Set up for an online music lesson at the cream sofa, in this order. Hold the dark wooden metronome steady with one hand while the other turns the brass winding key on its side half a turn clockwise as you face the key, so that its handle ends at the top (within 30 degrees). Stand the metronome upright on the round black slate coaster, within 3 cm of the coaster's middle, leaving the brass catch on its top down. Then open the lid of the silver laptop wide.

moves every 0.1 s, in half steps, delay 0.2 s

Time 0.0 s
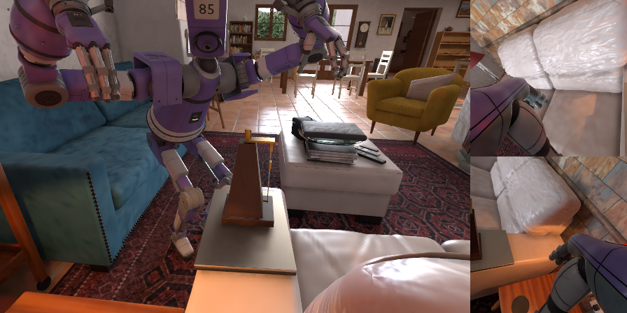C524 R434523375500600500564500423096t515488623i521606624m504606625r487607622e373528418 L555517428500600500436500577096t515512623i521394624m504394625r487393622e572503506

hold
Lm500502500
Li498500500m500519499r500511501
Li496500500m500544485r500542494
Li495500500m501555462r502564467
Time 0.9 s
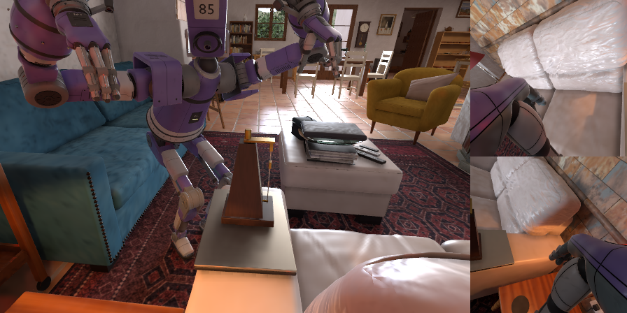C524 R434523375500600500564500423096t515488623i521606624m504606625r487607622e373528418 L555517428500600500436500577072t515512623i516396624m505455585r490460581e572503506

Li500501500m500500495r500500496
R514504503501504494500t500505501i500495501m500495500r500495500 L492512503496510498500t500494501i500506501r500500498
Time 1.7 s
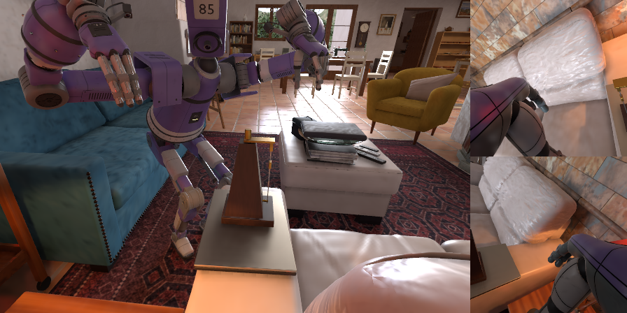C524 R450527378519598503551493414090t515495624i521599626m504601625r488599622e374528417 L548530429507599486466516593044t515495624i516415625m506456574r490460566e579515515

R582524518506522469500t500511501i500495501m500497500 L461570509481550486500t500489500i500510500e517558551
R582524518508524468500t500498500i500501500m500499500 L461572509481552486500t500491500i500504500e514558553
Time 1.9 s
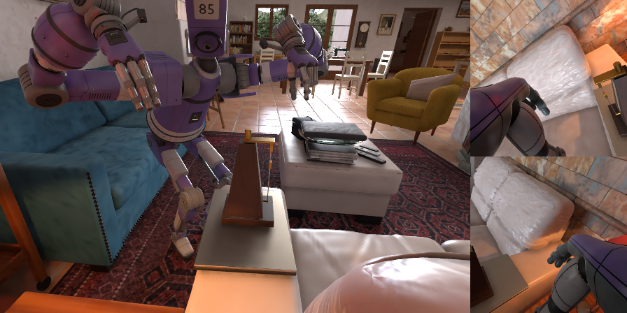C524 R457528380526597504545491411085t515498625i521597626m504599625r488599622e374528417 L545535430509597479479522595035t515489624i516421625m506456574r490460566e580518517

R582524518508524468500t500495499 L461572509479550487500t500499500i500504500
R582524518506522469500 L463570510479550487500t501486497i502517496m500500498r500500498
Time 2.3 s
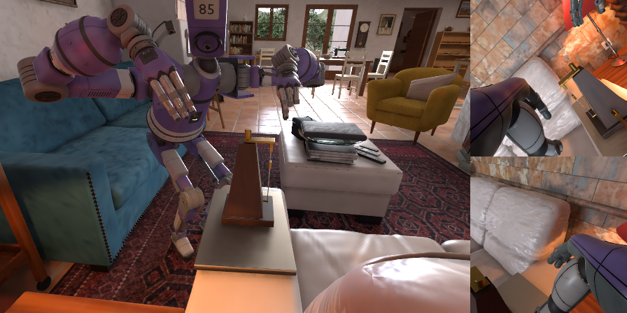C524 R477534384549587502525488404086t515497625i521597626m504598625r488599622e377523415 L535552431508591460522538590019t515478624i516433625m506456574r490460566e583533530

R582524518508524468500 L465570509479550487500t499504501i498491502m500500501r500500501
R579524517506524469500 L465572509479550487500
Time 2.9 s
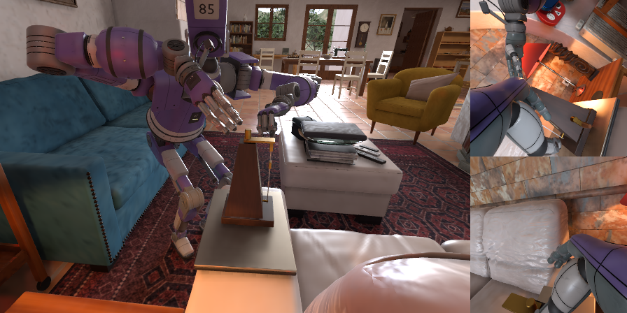C524 R503540390573569494499492400087t515496624i521598626m504598625r488599622e394505408 L523573433493581442570546555019t515477624i515429625m506456574r490460566e582543537

R521506506503506491500 L477556480485536488500e492550462
R508502502 L471564467485542488500e482588452
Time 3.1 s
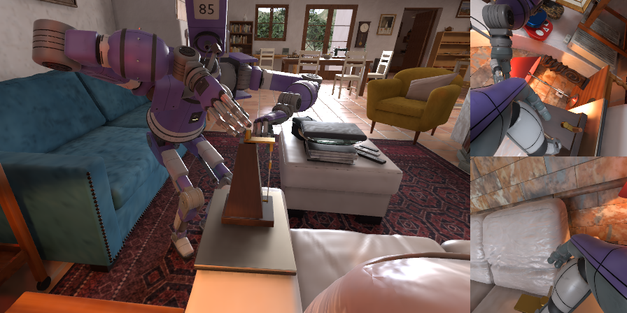C524 R507541391576565492495493400087t515496624i521598626m504598625r488599622e399503406 L521579432488578439577546544019t515477624i515429625m506456574r490460566e582543535

L471560457483540489500
L474552450484536491500
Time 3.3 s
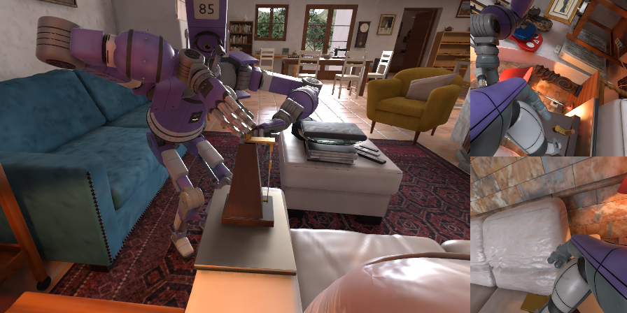C524 R508542391577563491494494400087t515496624i521598626m504598625r488599622e400503405 L517586429482576437585544529019t515477624i515429625m506456574r490460566e581552530

R500500500 L483540456488526493500
L492520477
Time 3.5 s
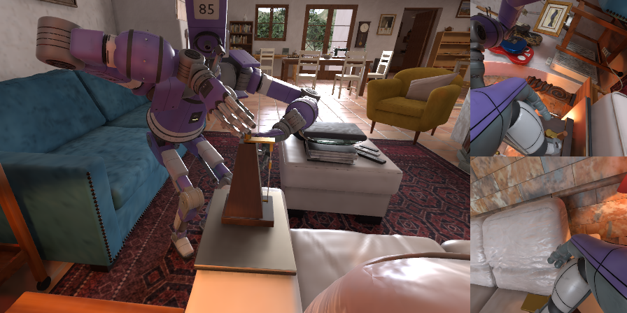C524 R508542391577563491494494400087t515496624i521598626m504598625r488599622e400503405 L514591424476573436589543515019t515477624i515429625m506456574r490460566e577561523

hold
hold
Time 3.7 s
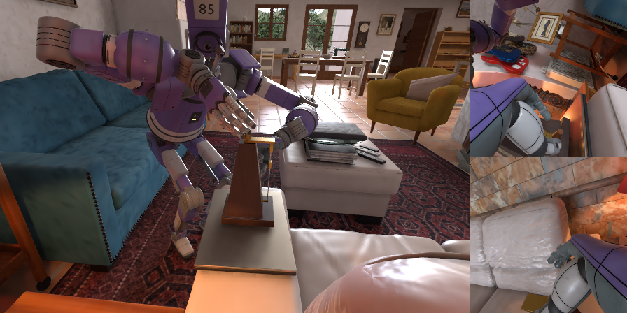C524 R508542391577563491494494400087t515496624i521598626m504598625r488599622e400503405 L513594421473571435590542509019t515477624i515429625m506456574r490460566e575565520

hold
R501528502 L494514487
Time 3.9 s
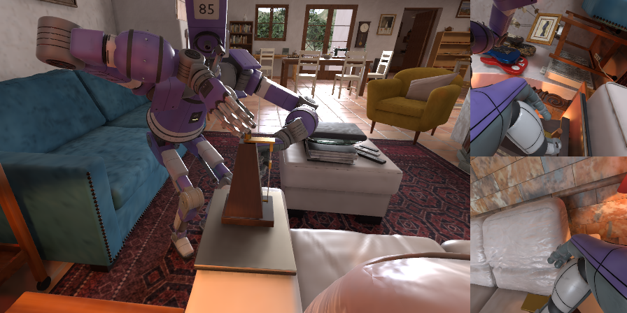C524 R508542391577563491494494400087t515496624i521598626m504598625r488599622e400503405 L513593421473571435590542509019t515477624i515429625m506456574r490460566e575565520

R502554503 L486526476
R502576503 L484530472
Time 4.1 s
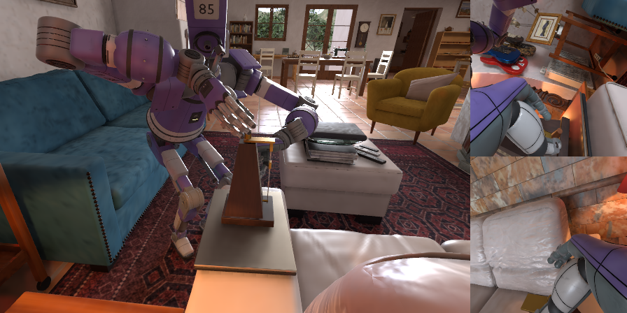C524 R508542391577563491494494400087t515496624i521598626m504598625r488599622e400503405 L513594420474571435590542509019t515477624i515429625m506456574r490460566e575565520

R501584502 L489524476
R499588503 L489520481
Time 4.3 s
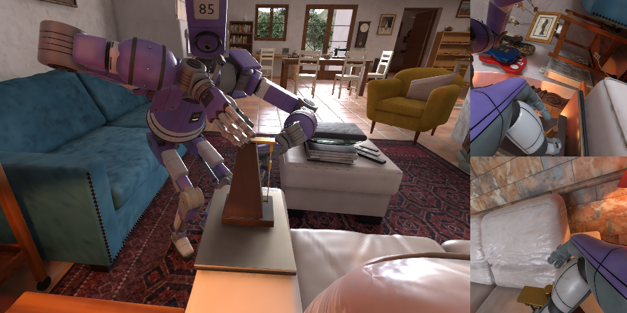C524 R508551391577563491494494400087t515496624i521598626m504598625r488599622e403506403 L511598417473571435590542509019t515477624i515429625m506456574r490460566e573567516

R500580500e519552478 L492516484
R500566500e515548483
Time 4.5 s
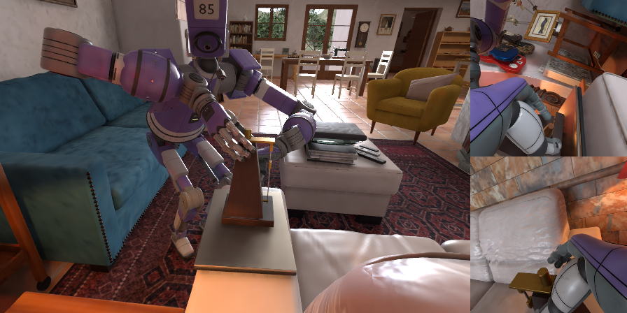C524 R508560392577563492494494400087t515496624i521598626m504598625r488599622e405510401 L510600415473571435590542509019t515477624i515429625m506456574r490460566e572569514

R499550498e508542487 L499502498e502494496
R498536501e504534492 L500500500
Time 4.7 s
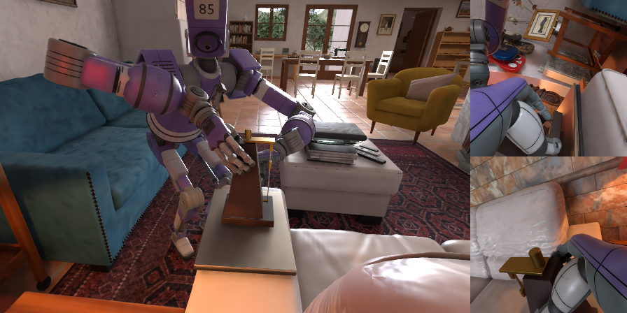C524 R508568392577563492494494400087t515496624i521598626m504598625r488599622e407516399 L509601413473571435590542509019t515477624i515429625m506456574r490460566e571570513

R498528501e503526493
R500518500501500502500e502516496
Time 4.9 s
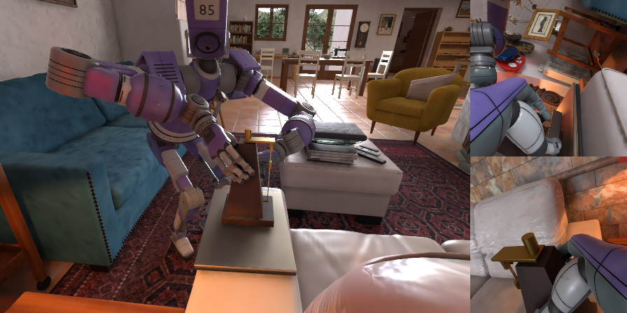C524 R508571392577563491494494400087t515496624i521598626m504598625r488599622e407518398 L509601413474571435590542509019t515477624i515429625m506456574r490460566e572569512

hold
hold
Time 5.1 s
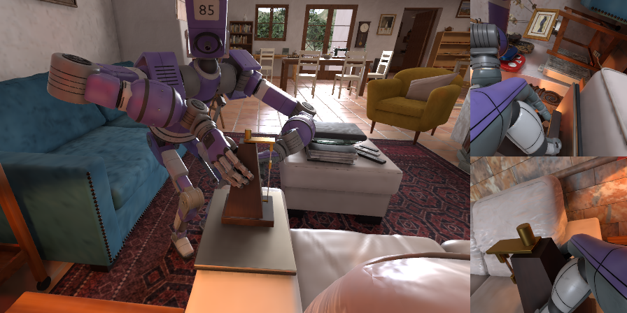C524 R508574392577563492494494400087t515496624i521598626m504598625r488599622e407521397 L509601413474571435590542509019t515477624i515429625m506456574r490460566e572569512

hold
Rt500503500i500499500m500497500r500498500 Lt500497500i500503500
Rt500505500i500496500m500495500r500495500 Lt500495500i500505500
Rt500505500m500495500 Li500506500
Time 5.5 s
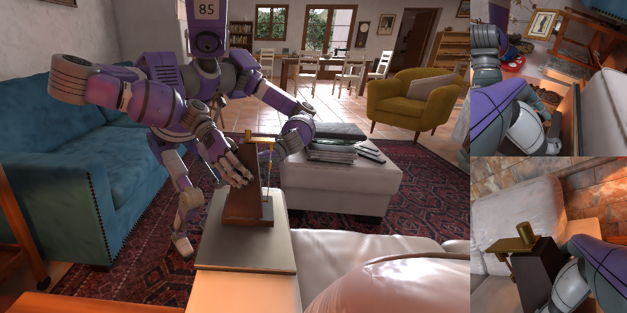C524 R508574392577564492494495400087t515496624i521598626m504598625r488599622e407521397 L509601413474571435590542509019t515477624i515429625m506456574r490460566e572569512

Rt500505500i500497500m500495500r500495500 Lt500496500i500506500
Rt500505500i500497500m500495500r500495500 Lt500497500i500506500
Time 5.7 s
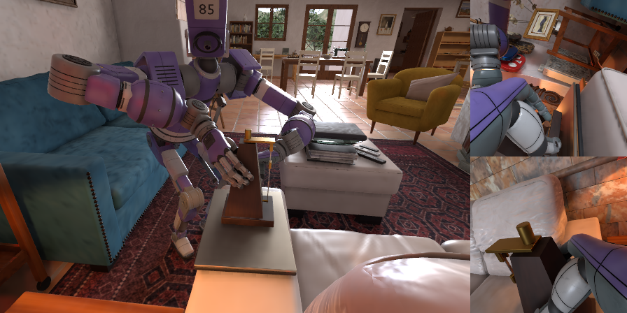C524 R508574392577564492494495400080t515500624i521595626m504594625r488595622e407521397 L509601413474571435590542509014t515474624i515432626m506456574r490460566e572569512

Rt500504500i500497500m500495500r500495500 Lt500497500i500506500
Rt500504500i500497500m500495500r500495500 Lt500497500i501506500
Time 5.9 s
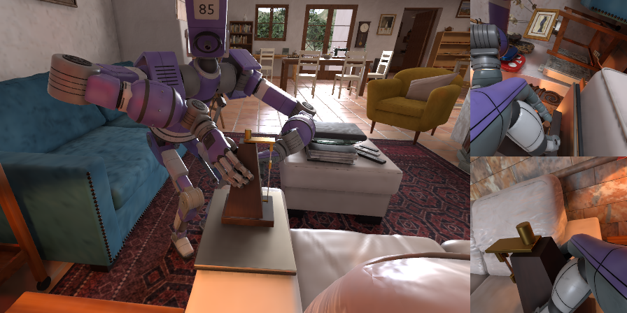C524 R508574392577564492494495400075t515502624i521593626m504591625r488593622e407521397 L509601413474571435590542509011t515472624i515436626m506456574r490460566e572569512

Rt500499500i500497500m500495500r500495500 Lt500496500i501506500
Rt500499500i500497500m500495500r500495500 Lt500496500
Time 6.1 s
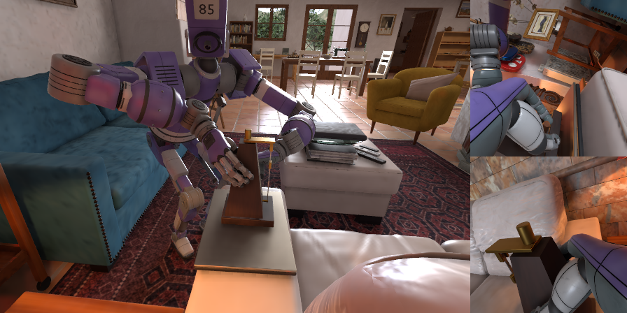C524 R508574392577564492494495400071t515504624i521591626m504588625r488589622e407521397 L509601413474571435590542509007t515470624i515439626m506456574r490460566e572569512

Ri500497500m500495500r500495500 Lt500496500
Ri500497500m499500500r500495500 Lt500496500
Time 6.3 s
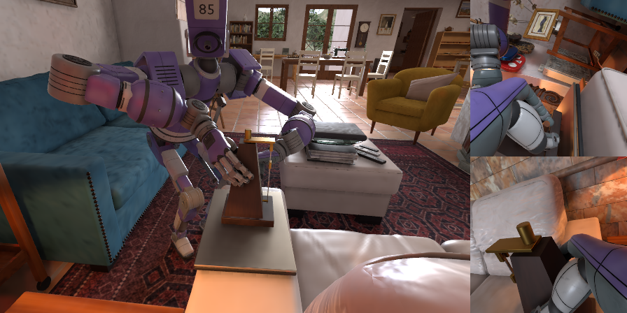C524 R508574392577564492494495400069t515504624i521590626m504586625r488587622e407521397 L509601413474571435590542509004t515468624i516442626m506456574r490460566e572569512

Ri500497500m500501500r500501500 Lt500499500i500502499
Ri500497500r500501500 Lt501495498i501506497m500500499r500500499
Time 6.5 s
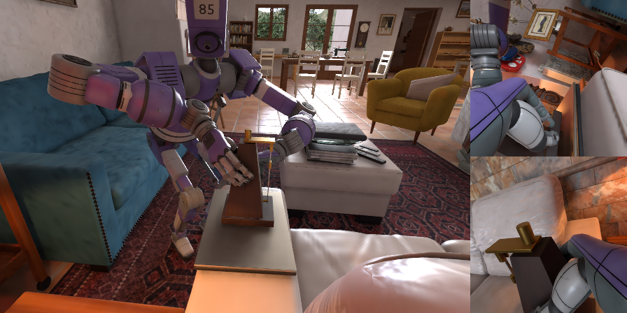C524 R508574391577564492494495400068t515503624i521588626m504584625r488584622e407521397 L509601413474571435590542509000t515465624i516444626m506456574r490460566e572569512

Ri500496500 Lt500499500i500500499m500500501r500500501
Lt500499501i500497501
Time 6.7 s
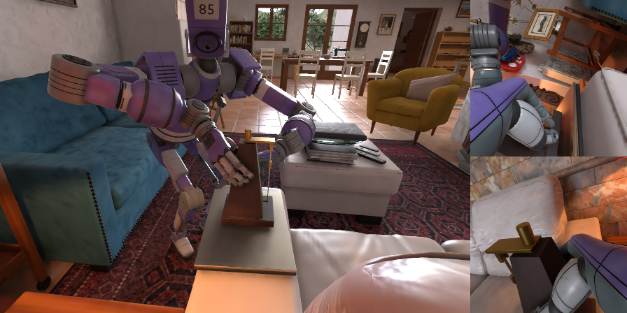C524 R508574391577564492494495400068t515503624i521586626m504585625r488584622e407521397 L509601413474571435590542509000t515464624i516445626m506456574r490460566e572569512

Ri500496500 Lt500498500i500501500m500500501r500500501
Ri500496500 Lt501492497i501508497m500500497r500500497
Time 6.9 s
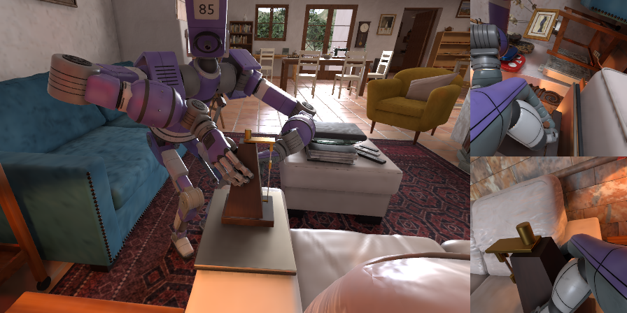C524 R508574392577564492494495400066t515503624i521584626m504585625r488585622e407521397 L509601413474571435590542509000t515463624i517447624m506456574r490460566e572569512

Rt500509500m500498499r500499500 Lt500499500i500499500m500500499r500500499
Rt501525499i500488499m500493499r500497500 Lt499501501
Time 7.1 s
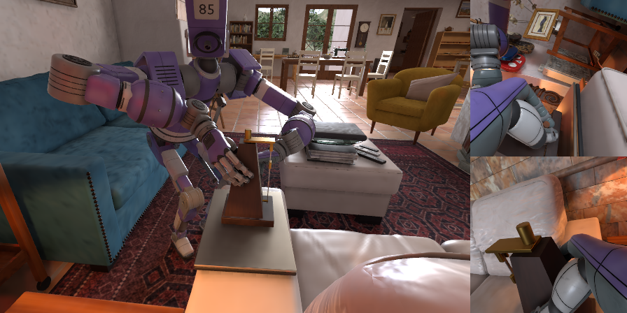C524 R508574392577564492494495400066t515503624i521583626m504585625r488585622e407521397 L509601413474571435590542509000t515463624i516445625m506456575r490460567e572569512

Rt502540494i500479496m500489498r500495500 Li499495502
Rt503542492i499476495m500488498r500494499 Li499498501m500500501r500500501
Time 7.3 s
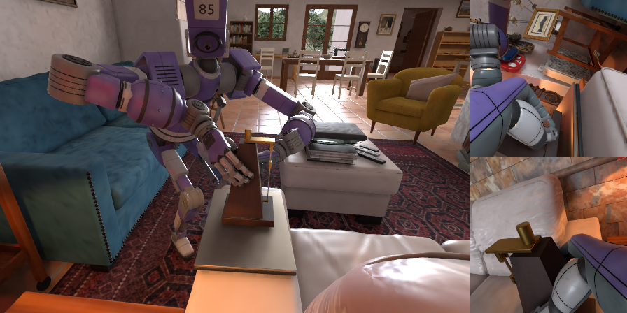C524 R508574392577564492494495400064t515505624i521582626m504584625r488585622e407521397 L509601413474571435590542509000t515462624i517447624m506456573r490460565e572569512

Rt503543491i499475495m500486498r500493499
Li500501500
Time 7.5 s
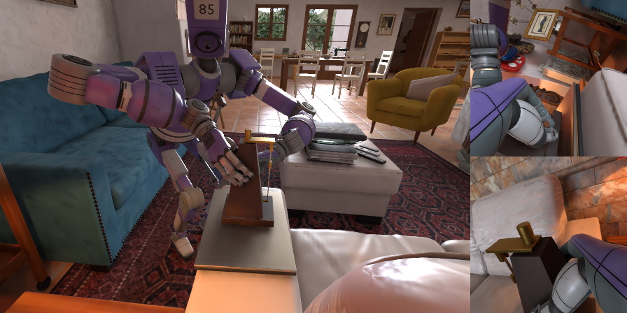C524 R508574392577564492494495400061t516507625i521581626m504583625r487585622e407521397 L509601413474571435590542509000t515463625i516443626m506456574r490460566e572569512

hold
Rt502543490
hold
Lt500499499
hold
L503500498
L508498497
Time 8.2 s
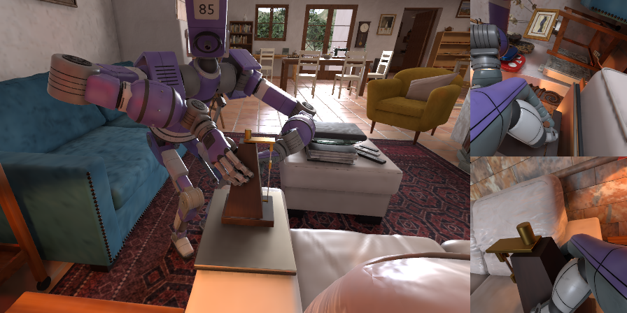C524 R508574392577564492494494400060t516507625i521581626m504583625r487584621e407521397 L509601413474571435590542509000t515462624i516444626m506457574r490460566e572569512

L513496498
L518494498
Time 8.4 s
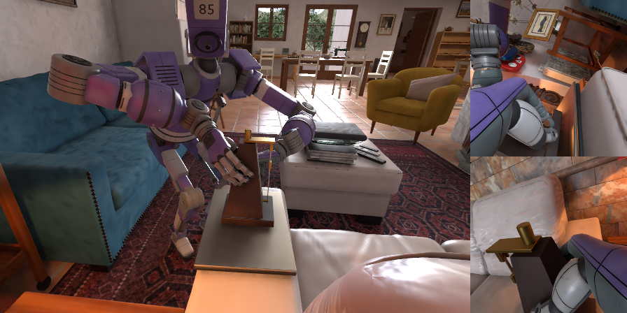C524 R508574392577564492494494400060t516507625i521581626m504583625r487584621e407521397 L510601413473571435590542509000t515462624i516444626m506456574r490460566e572569512

L521488498
L518482498
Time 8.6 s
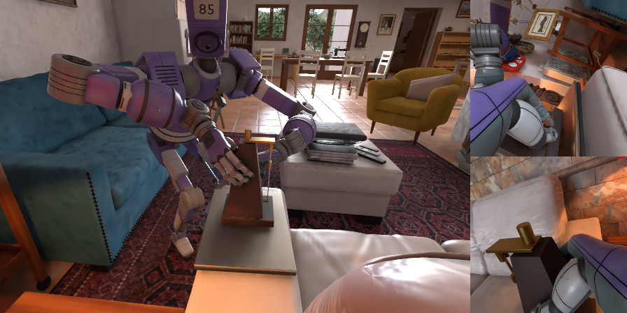C524 R508574392577564492494494400060t516507625i521581626m504583625r487584621e407521397 L512600413474571435590542509000t515462624i516443626m506456574r490460566e572569513

L515478497i500501499
L509476499
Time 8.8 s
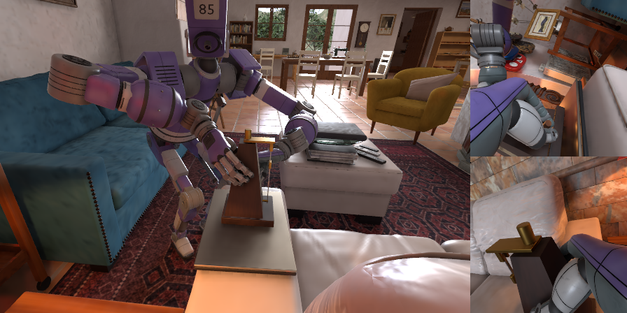C524 R508574392577564492494494400060t516507625i521581626m504583625r487584621e407521397 L514599413474571435590542509000t515463624i516443626m506456574r490460566e572568513

L503474501
L498472501
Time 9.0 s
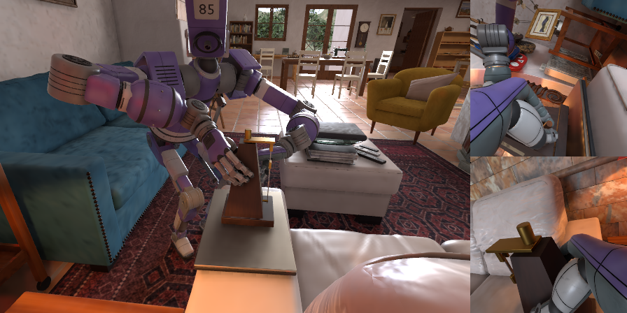C524 R508574392577564492494494400060t516507625i521581626m504583625r487584621e407521397 L515596413474571435590542509000t514464625i516444625m506456574r490460566e573567513

L489474502t501496500i500501500
L485478503
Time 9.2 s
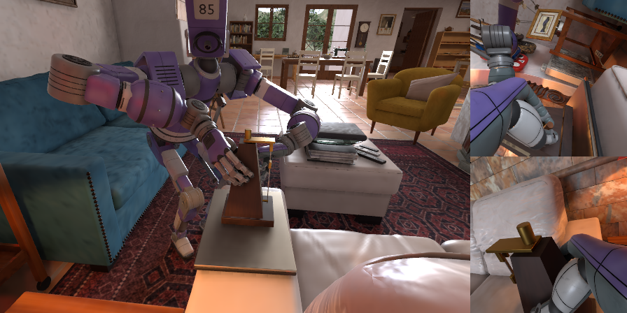C524 R508574392577564492494494400060t516507625i521581626m504583625r487584621e407521397 L515594413474571435590542509000t514465625i516444625m506456574r490460566e573566513

L482482502t502495499
L481488503e503486493
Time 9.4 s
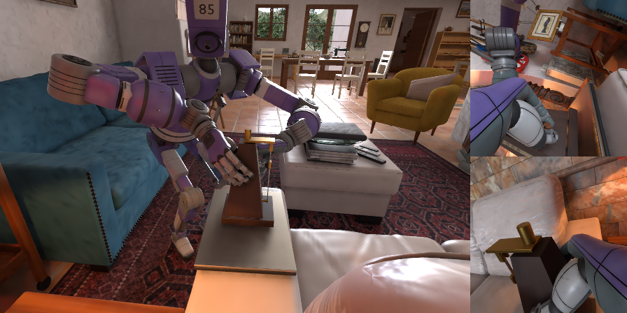C524 R508574392577564492494495400060t515507625i521581626m504583625r487584621e407521397 L514591413474571435590542509000t515464625i516444625m506456574r490460566e574564513

L479492502i500499500e503488493
L482496502e501492494
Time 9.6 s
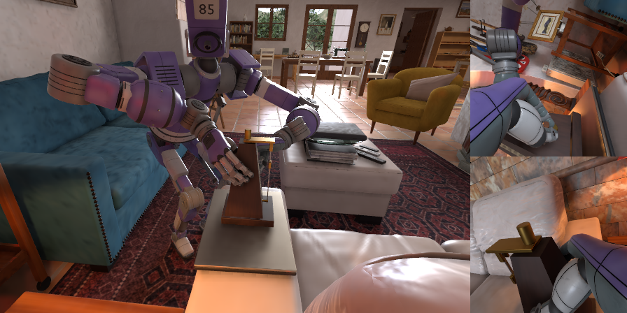C524 R508574392577564492494495400060t515507625i521581626m504583625r487584621e407521397 L512590413474571435590542509000t515462625i516445625m506456574r490460566e574564513

L488500503t500499500
L493500504
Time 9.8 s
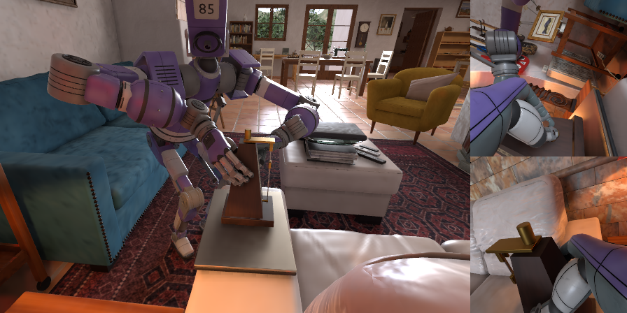C524 R508574392577564492494495400060t515507625i521581626m504583625r487584621e407521397 L510589413474571435590542509000t516461624i516444625m506456574r490460566e575562512

L496500512
L500500522t499500500
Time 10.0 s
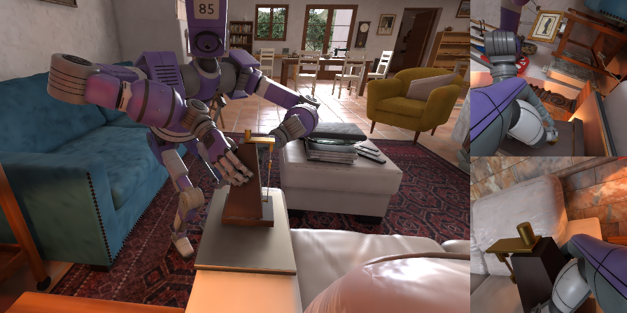C524 R508574392577564492494495400060t515507625i521581626m504583625r487584621e407521397 L509589414474571435590542509000t516461624i516444625m506456574r490460566e575562512

L505496533
Rt501543490 L511488541
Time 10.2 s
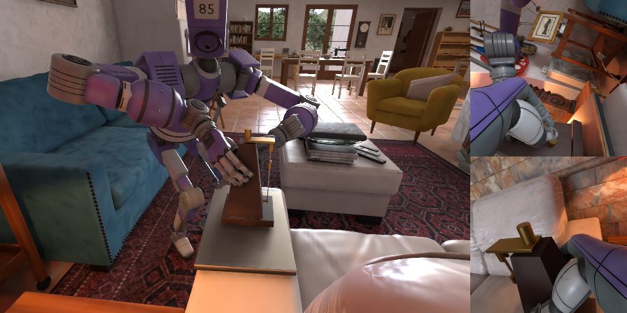C524 R508574392577564492494495400060t515507625i521581626m504583625r487584621e407521397 L509589415474571435590542509000t516461624i516444625m506456574r490460566e575562512

L519476543t500501500
L523468535
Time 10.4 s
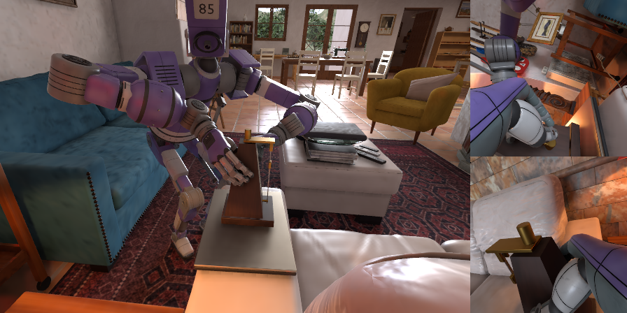C524 R508574392577564492494495400060t515507625i521581626m504583625r487584621e407521397 L509588419474571435590542509000t515461624i516444625m506456574r490460566e576561515

R500502500 L515476519
L506490506
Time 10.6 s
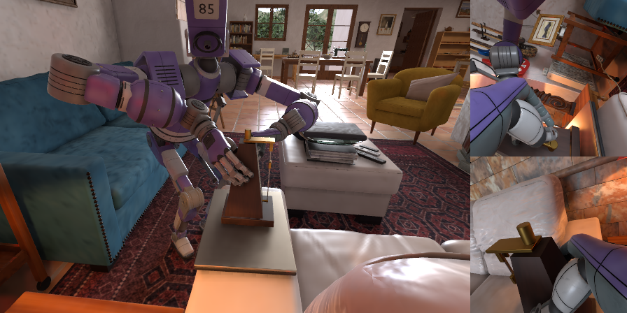C524 R508574392577564492494495400060t515507625i521581626m504583625r487584621e407521397 L512585424474571435590542510000t515462624i516444625m506456574r490460566e578559522

hold
hold
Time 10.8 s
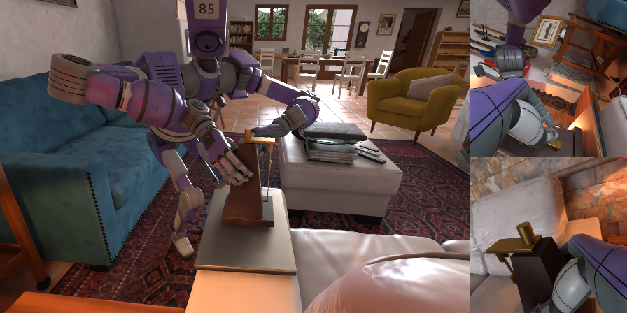C524 R508574392577564492494495400060t515507625i521581626m504583625r487584621e407521397 L513583425474571435590542509000t515462624i516444625m506456574r490460566e578559523

R500498500 L500500500
R500496500
R500490500
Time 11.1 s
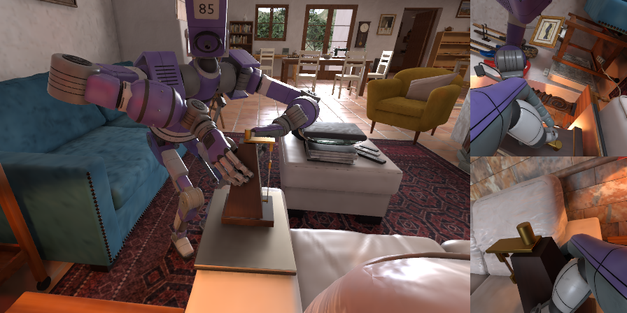C524 R508574392577564492494495400060t515507625i521581626m504583625r487584621e407521397 L513583425474571435590542509000t515462624i516444625m506456574r490460566e578559523

R500484500
R500476500
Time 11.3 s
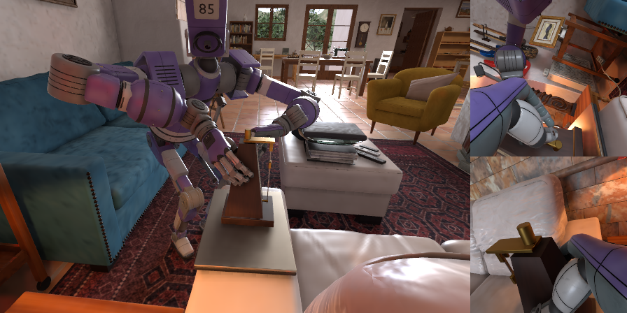C524 R508574392576564492494495400060t515507625i520581626m504583625r487584621e407521397 L513583425474571435590542509000t515462624i516444625m506456574r490460566e578559523

R500470500
R500466500
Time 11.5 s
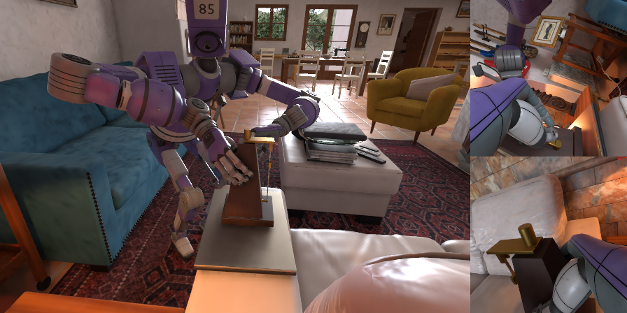C524 R508573392576564492494495400060t513507624i520581625m503583625r487584621e407520397 L513583425474571435590542509000t515462624i516444625m506456574r490460566e578559523

R498464501
R498474501t505542491m501486497r501493500
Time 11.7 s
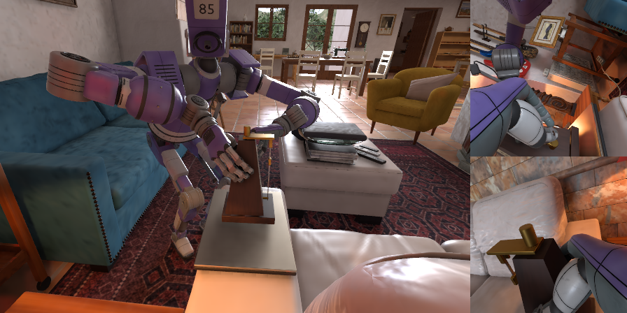C524 R508570392576564492494495400060t512507624i520581625m503583625r487585621e406519398 L513583425474571435590542509000t515462624i516444625m506456574r490460566e578559523

hold
hold
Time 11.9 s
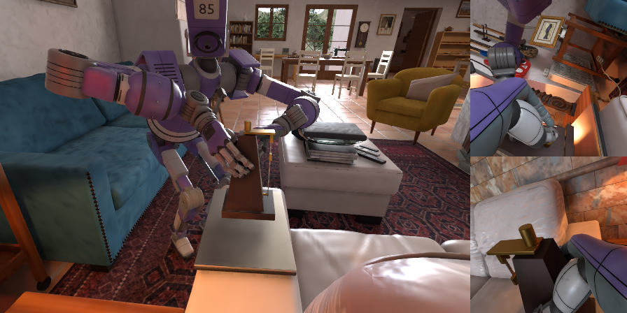C524 R508566392577564492494495400060t512507624i520581625m503583625r487585621e405517399 L513583425474571435590542509000t515462624i516444625m506456574r490460566e578559523

Rt506542491
Lt514495499i499488502m500501504r500500501
